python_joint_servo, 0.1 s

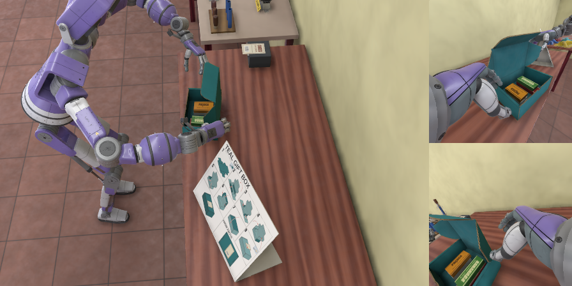R joints 82 52 -60 77 123 -39 -5, 616 -176 962, -4 77 -63, 97 18 15, 60, tips 15 9 125, 21 84 125, 4 84 125, -13 84 122. L joints 92 69 -83 104 114 -28 -5, 507 173 930, -9 -54 -83, -90 41 -17, 60, tips 15 -9 124, 21 -84 125, 4 -84 125, -12 -85 121. Torso joints 427. Base. Camera 692 -1403 2399, -4 62 -79, 100 4 -2
right.servo_j([1.427, 0.915, -1.042, 1.344, 2.151, -0.675, -0.087])
right.gripper.move(0.060)
right.move_thumb(0.015, 0.009, 0.125)
right.move_index(0.021, 0.084, 0.125)
right.move_middle(0.004, 0.084, 0.125)
right.move_ring(-0.013, 0.084, 0.122)
left.servo_j([1.614, 1.202, -1.450, 1.813, 1.993, -0.489, -0.085])
left.gripper.move(0.060)
left.move_thumb(0.015, -0.009, 0.124)
left.move_index(0.021, -0.084, 0.125)
left.move_middle(0.004, -0.084, 0.125)
left.move_ring(-0.012, -0.085, 0.121)
torso.move(0.427)
base.move(0.000, 0.000, 0.000)

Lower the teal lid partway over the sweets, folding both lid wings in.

right.servo_j([1.436, 0.817, -1.006, 1.240, 2.199, -0.712, -0.111])
right.move_index(0.021, 0.083, 0.125)
left.servo_j([1.561, 1.177, -1.367, 1.651, 2.310, -0.571, -0.315])
left.move_thumb(0.015, -0.010, 0.124)
left.move_index(0.021, -0.084, 0.126)
torso.move(0.425)
